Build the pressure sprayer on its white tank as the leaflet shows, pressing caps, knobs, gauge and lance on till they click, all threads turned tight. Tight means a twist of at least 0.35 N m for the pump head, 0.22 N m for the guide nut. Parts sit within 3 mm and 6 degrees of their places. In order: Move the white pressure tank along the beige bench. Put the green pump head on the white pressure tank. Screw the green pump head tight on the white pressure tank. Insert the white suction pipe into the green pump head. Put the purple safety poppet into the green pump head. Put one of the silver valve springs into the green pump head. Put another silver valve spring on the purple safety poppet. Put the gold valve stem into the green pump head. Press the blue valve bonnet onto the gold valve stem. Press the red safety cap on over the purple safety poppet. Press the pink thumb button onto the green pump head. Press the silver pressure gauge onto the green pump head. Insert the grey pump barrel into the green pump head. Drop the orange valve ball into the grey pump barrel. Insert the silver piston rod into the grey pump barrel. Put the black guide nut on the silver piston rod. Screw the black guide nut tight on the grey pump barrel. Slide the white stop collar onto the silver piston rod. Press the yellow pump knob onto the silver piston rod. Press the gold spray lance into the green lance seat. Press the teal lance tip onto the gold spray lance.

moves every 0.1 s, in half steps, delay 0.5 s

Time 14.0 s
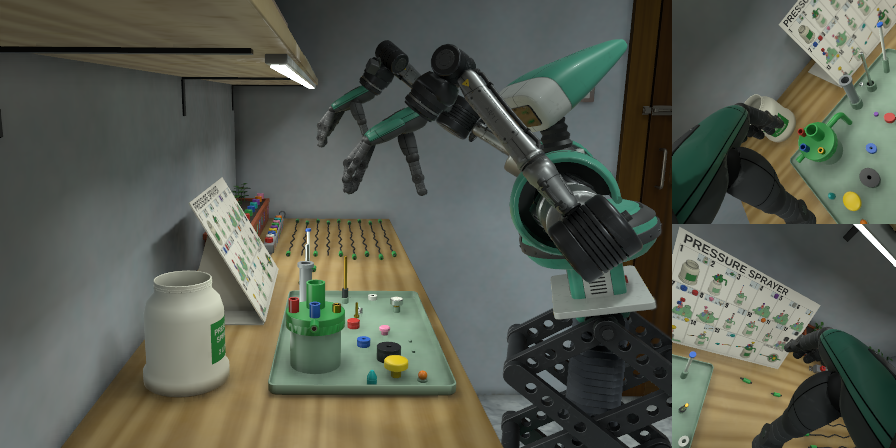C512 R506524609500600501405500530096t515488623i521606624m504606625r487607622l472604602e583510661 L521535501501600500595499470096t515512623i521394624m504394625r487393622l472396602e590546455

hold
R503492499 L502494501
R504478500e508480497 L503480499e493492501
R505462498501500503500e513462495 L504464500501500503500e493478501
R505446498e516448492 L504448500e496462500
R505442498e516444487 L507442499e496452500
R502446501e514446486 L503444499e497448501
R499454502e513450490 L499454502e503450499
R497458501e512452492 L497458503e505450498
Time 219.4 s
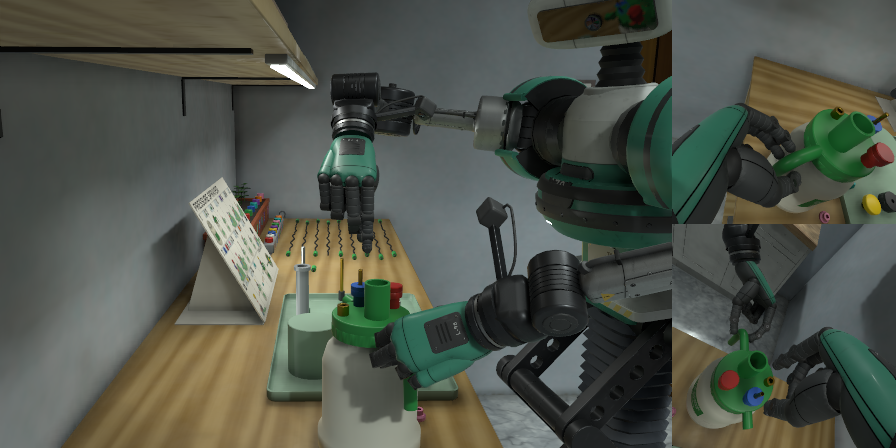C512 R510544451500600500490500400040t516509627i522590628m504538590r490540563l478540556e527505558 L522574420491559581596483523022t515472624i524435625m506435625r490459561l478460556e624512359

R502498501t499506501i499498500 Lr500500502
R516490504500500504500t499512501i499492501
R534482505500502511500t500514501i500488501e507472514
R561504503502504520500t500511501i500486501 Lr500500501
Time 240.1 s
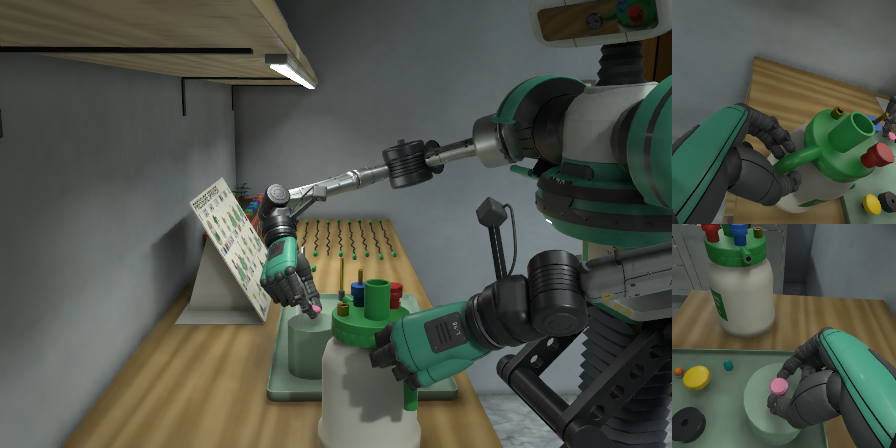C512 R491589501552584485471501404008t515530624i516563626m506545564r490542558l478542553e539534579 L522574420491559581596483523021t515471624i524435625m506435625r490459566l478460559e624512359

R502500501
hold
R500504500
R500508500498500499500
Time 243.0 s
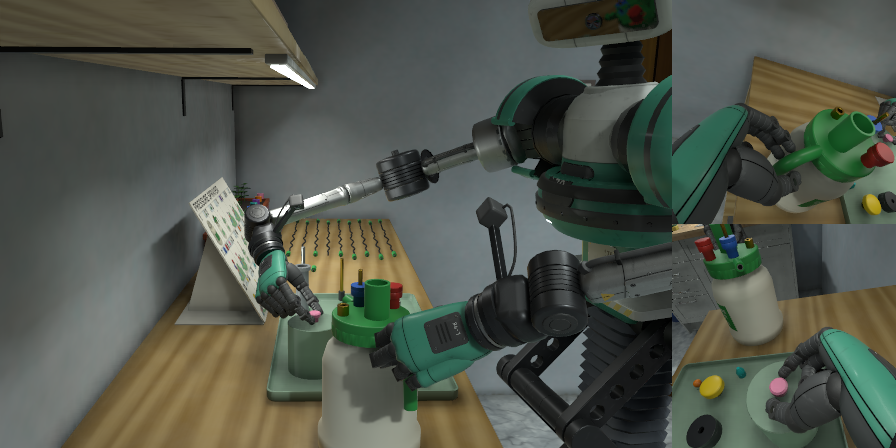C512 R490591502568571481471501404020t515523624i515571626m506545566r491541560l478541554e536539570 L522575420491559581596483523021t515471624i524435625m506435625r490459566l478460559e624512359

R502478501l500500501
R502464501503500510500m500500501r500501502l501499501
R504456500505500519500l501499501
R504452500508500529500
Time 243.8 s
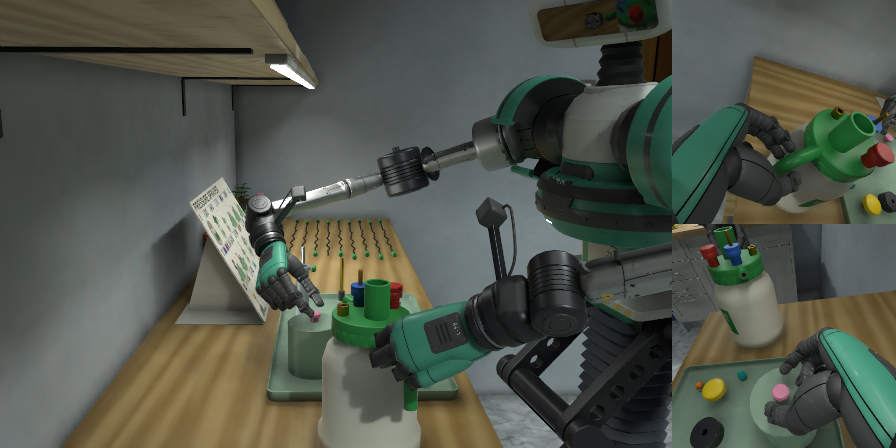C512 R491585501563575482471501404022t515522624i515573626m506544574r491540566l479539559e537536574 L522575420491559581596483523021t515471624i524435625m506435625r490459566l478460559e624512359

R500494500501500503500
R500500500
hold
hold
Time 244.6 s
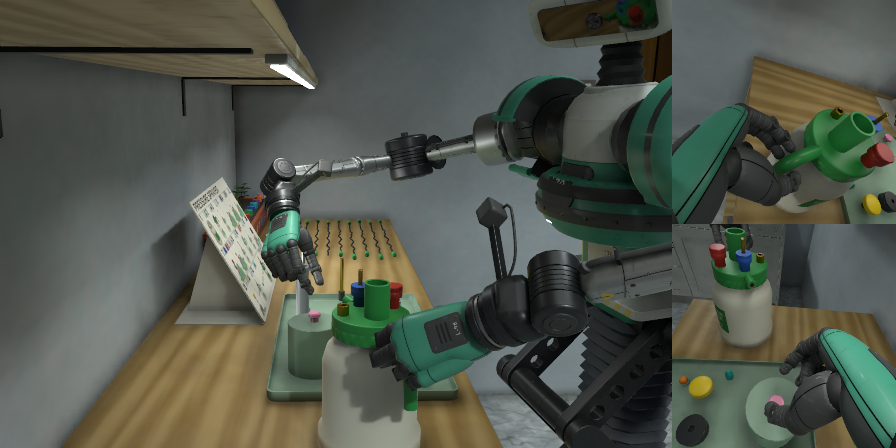C512 R491577501546588486471500404022t515522624i515573626m506544574r491540566l479539559e541530583 L522575420491559581596483523021t515471624i524435625m506435625r490459566l478460559e624512359

Rt500475498i507522498m501555538
Rt500485497i506513497m501551519
Rm501531503
hold
Ri501503499
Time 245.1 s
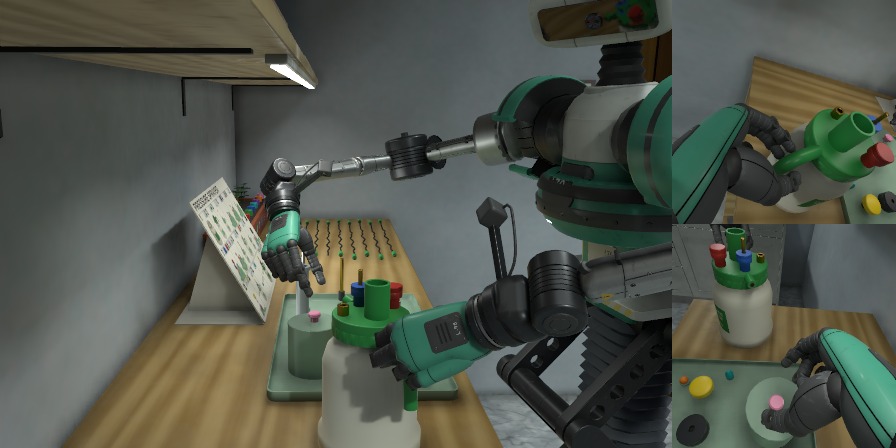C512 R491577501546588486471500404044t515509626i517589627m505546596r491540566l479539559e541530583 L522575420491559581596483523021t515471624i524435625m506435625r490459566l478460559e624512359

Rt500499500
hold
hold
hold
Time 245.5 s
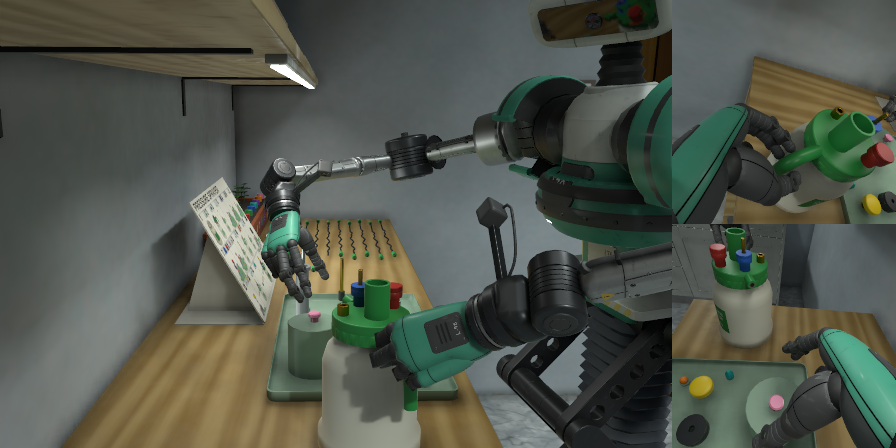C512 R491577501546588486471500404096t515489623i523602625m506605625r491540566l479539559e541530583 L522575420491559581596483523021t515471624i524435625m506435625r490459566l478460559e624512359

R500500500503500510500t500504501i500496500m500496500 L502500501
R500502500507502520500t500510501i500490500m500490500 L504500502497502501500
R501502503508502527500t500511501i500490500m500488500 L506500502
R503504503511502531500t500513500i500493499m500488500e515480526
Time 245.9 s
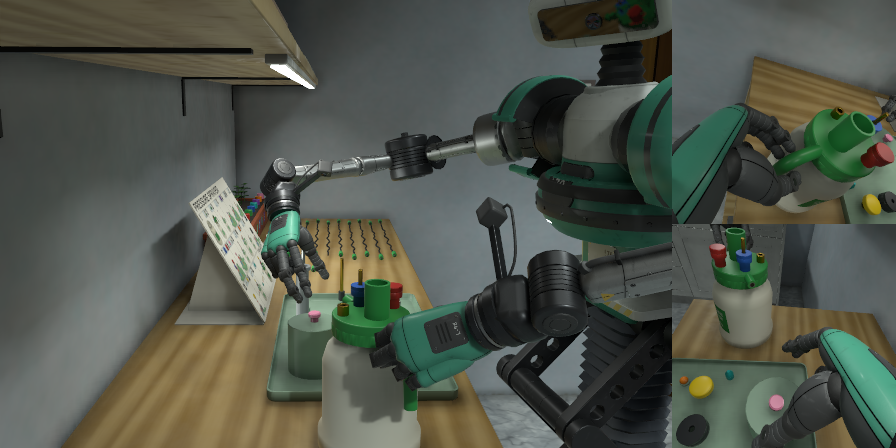C512 R491577501546588486471500404096t515487623i524604625m506606625r491540566l479539559e541530583 L522575420491559581596483523021t515471624i524435625m506435625r490459566l478460559e624512359

R501504503512502533500t500512500i500492499m500488500
R502504501512502535500t500512500i500489500m500488500
R502506501510502534500t500513500i500489500m500488500
R504508502511502532500t500512500i500488500m500488500
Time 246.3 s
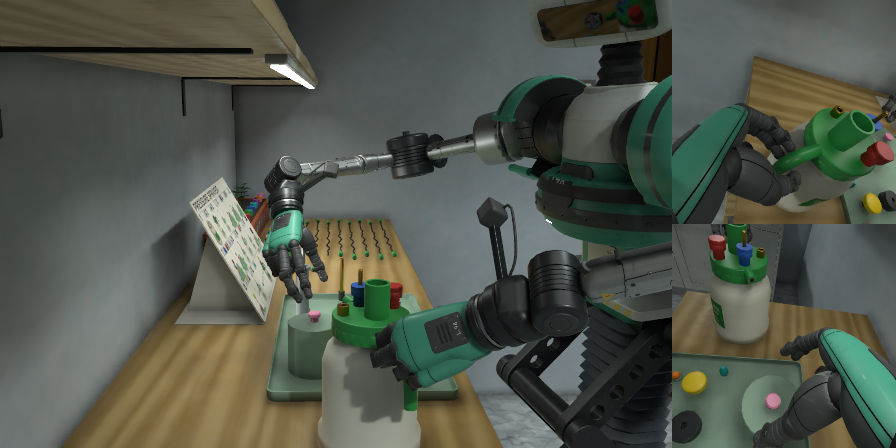C512 R490578502536593489470500405083t515497624i524593626m506597625r491540566l479539559e542529585 L523575420491559580596483523021t515471624i524435625m506435625r490459566l478460559e624511359

R504510502509502525500t500510500i500488500m500488500
R503512499507502516500t500509500i500495500m500495500
R501508498t500502500i500495500m500495500
R501504498501500503500t500503500
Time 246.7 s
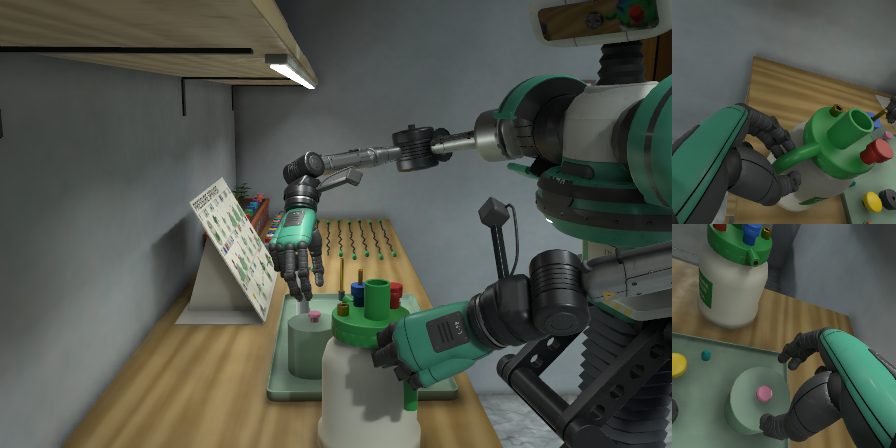C512 R490579502513599496468500405054t515512624i524582626m506581625r491540566l479539559e546526590 L523575420492559580596483523021t515471624i524435625m506435625r490459566l478460559e624511359

Rm500498499
Rt500507499i500496499m500497499r499500497l500500498
Rt500501500i500499500m500499500r499500500l500499500
Rm500501501r500500501l500500501
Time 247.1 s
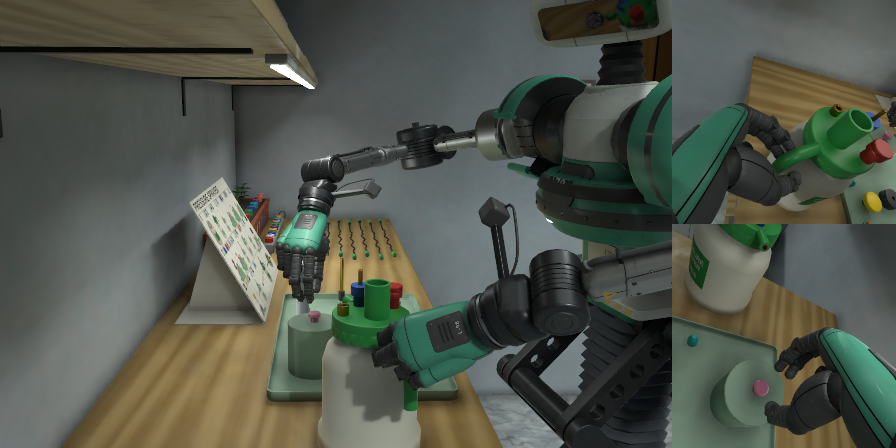C512 R490581502500600501467501406033t515523624i524572626m506571625r491540566l479539559e547525592 L523575420491559580596483523021t515471624i524435625m506435625r490459566l478460559e624511359

hold
hold
hold
hold
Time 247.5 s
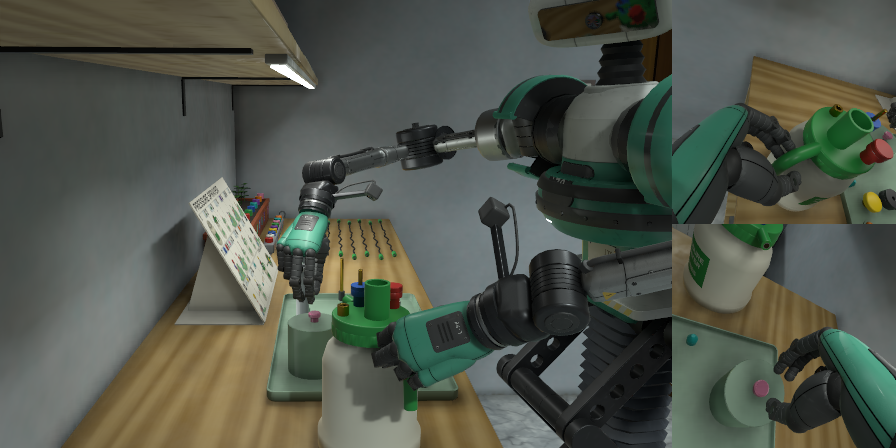C512 R490581502499600501467500406026t515527624i524567625m506568625r490540565l479539558e548525592 L523575420491559580596483523021t515471624i524435625m506435625r490459566l478460559e624511359

hold
L501500498
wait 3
R504510500498500499500 L500498500
R508520497
R508532497
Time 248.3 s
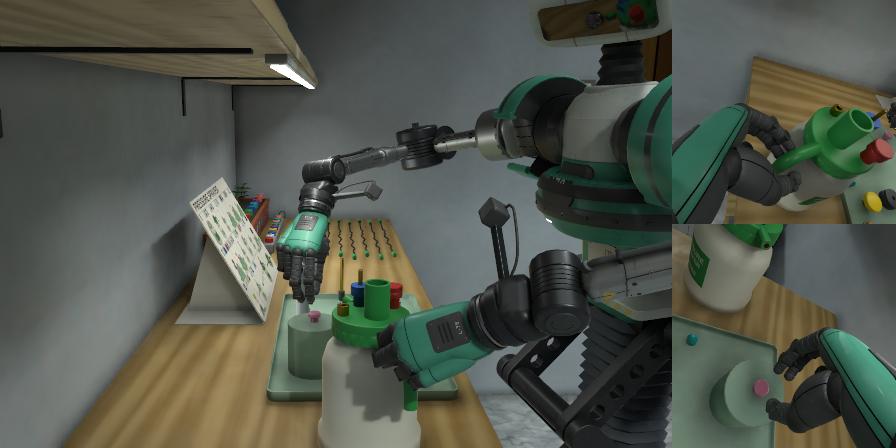C512 R490581502499600501467500406029t515525624i524568626m506569626r490540566l479539560e548525592 L523575420491559580596483523021t515471624i524435625m506435625r490459566l478460559e624511359

R508536497
R505532498
R503522499
R500510500
hold
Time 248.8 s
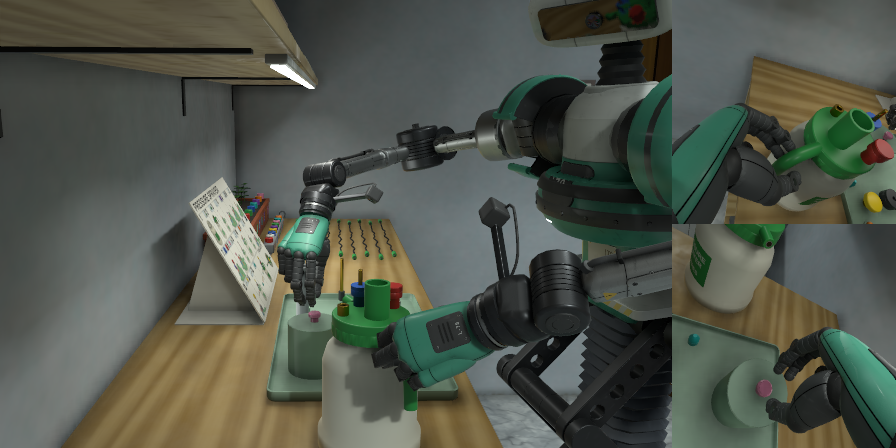C512 R491584502500600500467500406029t515525624i524568626m506569626r490540566l479539560e548527592 L523575420491559580596483523021t515471624i524435625m506435625r490459566l478460559e624511359

hold
Rt500503500i500497500m500497500
Rt500508500i500495500m500491500
Rt500505500i500494500m500494500
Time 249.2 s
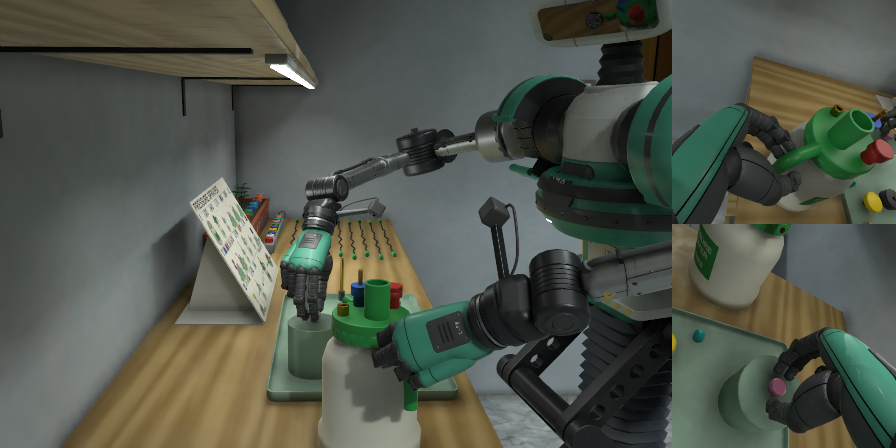C512 R491589502500600500467500405029t515525624i524568626m506569626r490540566l479539560e548528592 L523575420491559580596483523021t515471624i524435625m506435625r490459566l478460559e624511359

Rt500504500i500494500m500494500
Rt500500499i500497500m500499500
Rt501506498i500498499m500497498r500500499l500500499
Rt501512496i499496498m500495497r500500497l500500497
Rt501515496i499494498m500494497l501500497
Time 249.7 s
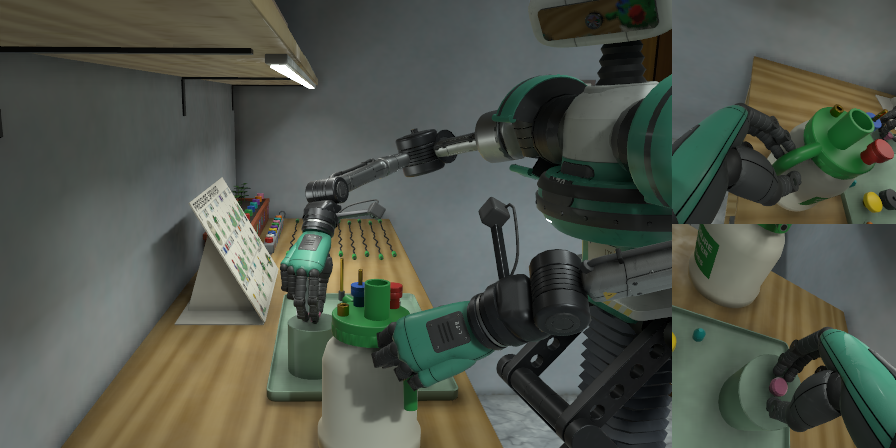C512 R491590502500600500467500405022t515528624i524566626m506565626r490540566l479539560e548529592 L523575420491559580596483523021t515471624i524435625m506435625r490459566l478460559e624511359

R501496498i499494498r500500497
R503476486500502500500r500500497l501501497
R507452468500504500500t501510497m500495498e486482492
R513434443500506500500t500508498i499496499m500496499r500500497l500500498
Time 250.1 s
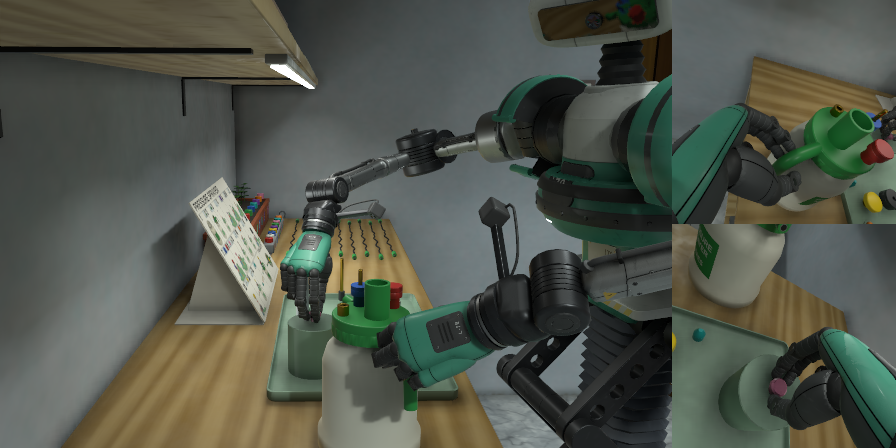C512 R491590502500600500467500406016t515531624i524562626m506561625r490540566l479539559e548529592 L523575420491559580596483523021t515471624i524435625m506435625r490459566l478460559e624511359

R521430422500508500500r500500497l500500498
R527428412500508500500l500500498
R529426413500508500500r500501498l500501498
R531426413500508500500
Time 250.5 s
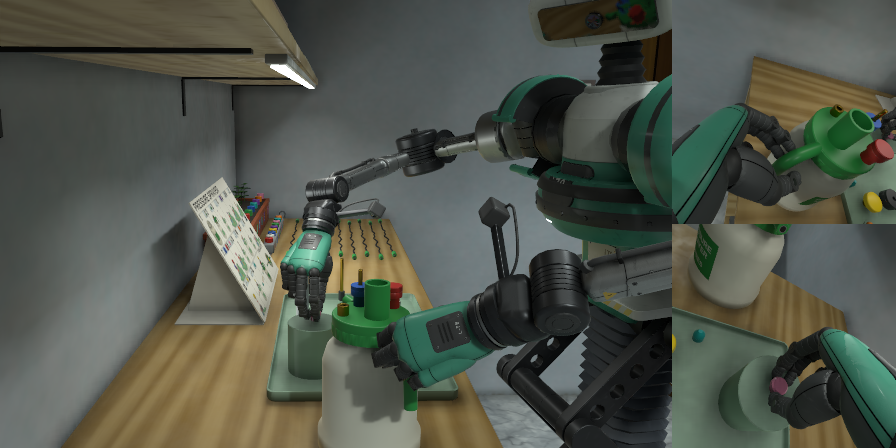C512 R492587500500600500466500406014t515532624i524562625m506561625r490540562l479540555e547527591 L523575420491559580596483523021t515471624i524435625m506435625r490459566l478460559e624511359

R532426416500508500500e459472442
R534426417500508500500r499501499l500501499
R534424417500508500500
R535426415500508500500
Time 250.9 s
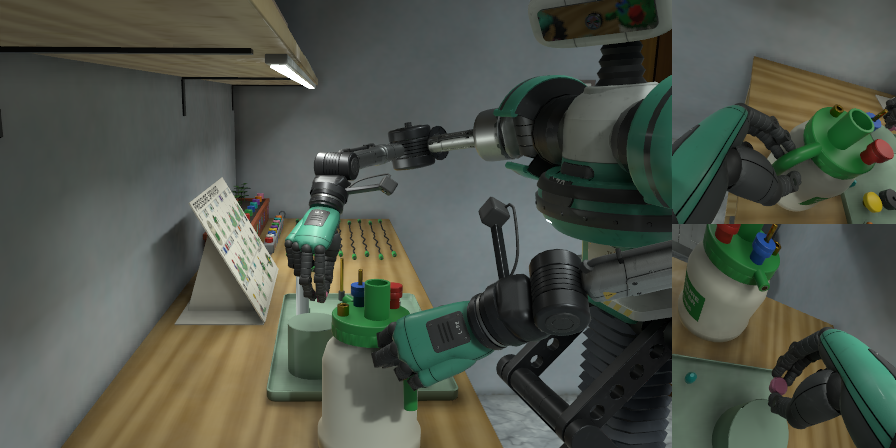C512 R496573485500600500462500408015t515532624i524562625m506561625r491540558l479540553e539524583 L523575420491559580596483523021t515471624i524435625m506435625r490459566l478460559e624511359

R532434416500508500500r500501499
R524456432
R517480453
R509500478498502499500 L500500500
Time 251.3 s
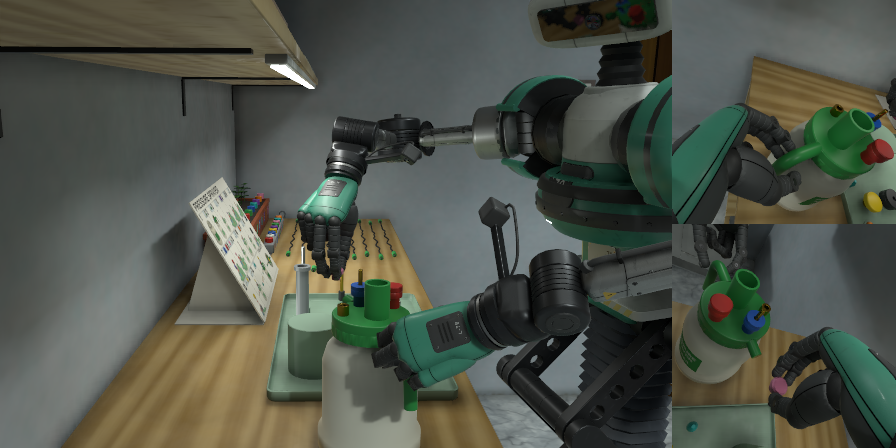C512 R503558468500600500456500410015t515532624i524562625m506561625r490541557l478541552e531518571 L523575420491559580596483523021t515471624i524435625m506435625r490459566l478460559e624511359

R503508493
R500510500e501498503
R499506502
hold
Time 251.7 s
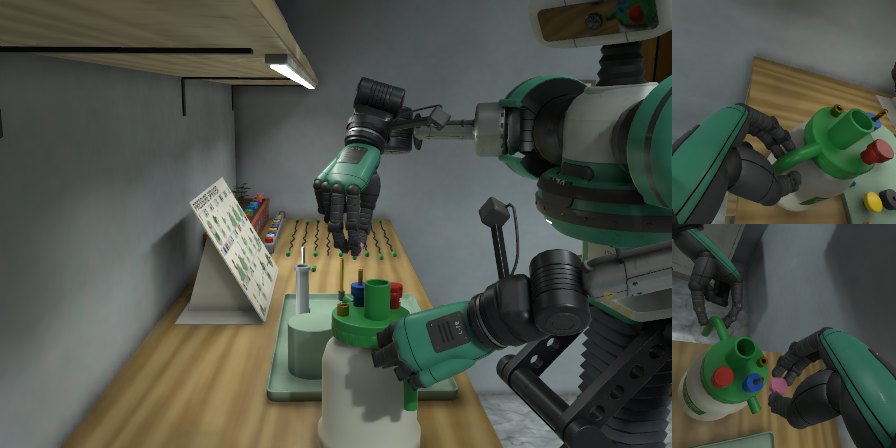C512 R509547453500600500453500412015t515532624i524562625m506561625r490542556l478542551e527514559 L523575420491559580596483523021t515471624i524435625m506435625r490459566l478460559e624511359

hold
R500500500
hold
hold
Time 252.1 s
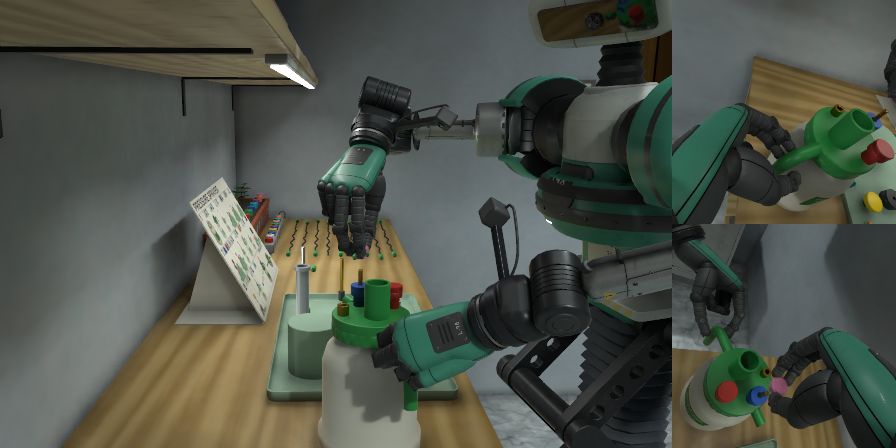C512 R510548450500600500452500412015t515532624i524562625m506561625r490542556l478542551e527514557 L523575420491559580596483523021t515471624i524435625m506435625r490459566l478460559e624511359

Lt500495500i500505500m500505500
hold
Lt499495500i499500500m501500500
Lt500495499i499503499m500502499
Lt501483494i498509497m500509496r500500498l501500498
Lt503472488i498516495m499515494r500500497
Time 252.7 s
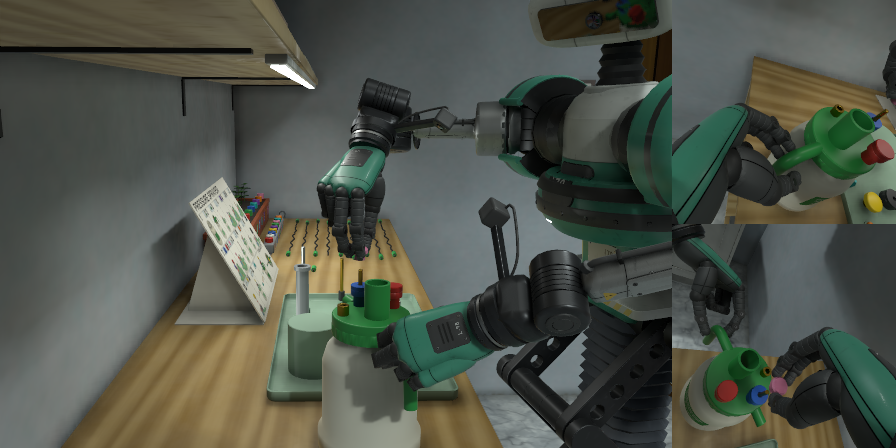C512 R510548450500600499452500412015t515532624i524562625m506561625r490542556l478542551e527514557 L523575420491559580596483523021t515471624i524435625m506435625r490459566l478460559e624511359

Lt504469485i498518493m499516492l501499497
Lr500500497
Lr500500497l500500498
Lm499515493r500500497l500500498
Lr500500497l500500498
R502500501
